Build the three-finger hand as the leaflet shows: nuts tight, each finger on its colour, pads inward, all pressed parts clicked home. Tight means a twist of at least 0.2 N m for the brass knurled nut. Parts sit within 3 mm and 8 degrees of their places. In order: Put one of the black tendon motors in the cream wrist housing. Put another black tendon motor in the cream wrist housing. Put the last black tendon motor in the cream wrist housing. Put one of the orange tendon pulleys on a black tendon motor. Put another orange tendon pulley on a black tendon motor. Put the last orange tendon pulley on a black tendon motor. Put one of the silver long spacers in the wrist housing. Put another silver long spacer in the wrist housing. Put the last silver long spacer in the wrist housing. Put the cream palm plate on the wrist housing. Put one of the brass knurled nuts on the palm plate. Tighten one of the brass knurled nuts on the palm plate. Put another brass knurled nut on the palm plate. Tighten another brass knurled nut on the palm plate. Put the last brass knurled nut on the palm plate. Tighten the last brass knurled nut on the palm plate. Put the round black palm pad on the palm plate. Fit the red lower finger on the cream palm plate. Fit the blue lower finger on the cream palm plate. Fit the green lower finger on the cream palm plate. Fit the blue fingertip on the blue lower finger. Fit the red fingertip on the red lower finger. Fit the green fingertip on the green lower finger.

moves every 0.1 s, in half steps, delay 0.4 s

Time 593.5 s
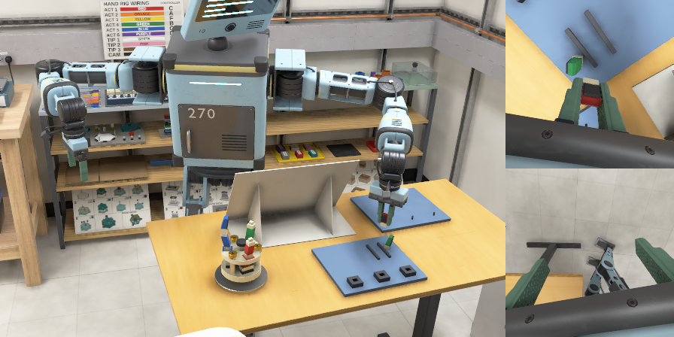C527 R365716663499600501445499584110e329656730 L611741632500600501421499561020e619659704

L435482420500548500500
L424480434500550500500
L413480446500550500500
L407480459500548500500
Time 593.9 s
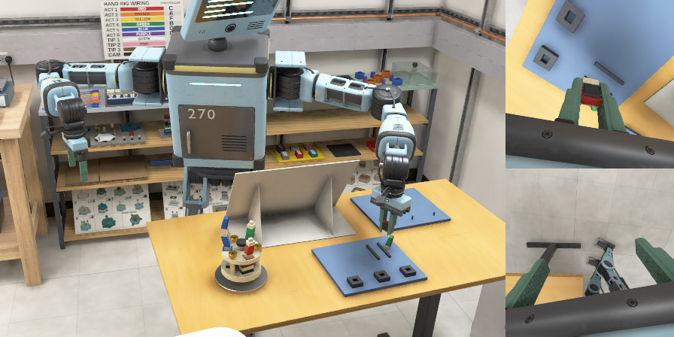C527 R365716663499600501445499584110e329656730 L606737612500600501439499579020e611660683

L403480470500548500500e464488460
L400482478499550502500e465486463
L397480483499550502500
L396484487500548500500
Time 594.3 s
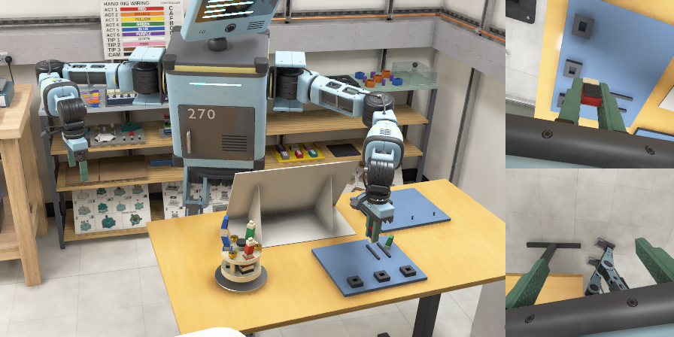C527 R365716663499600501445499584110e329656730 L588732598500600501472499596020e602660670

L393482488500546500500
L395480489500546500500
L397480490501548503500
L397482490502548501500
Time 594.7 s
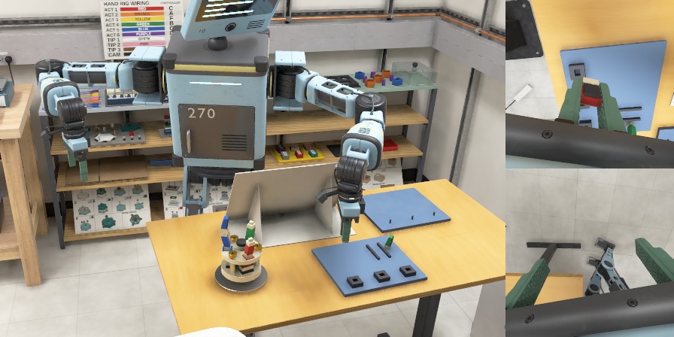C527 R365716663499600501445499584110e329655730 L563728593500600501514499599020e594658663

L395482489500546500500
L394480491499546502500
L396482492500548500500
L398484491500548500500
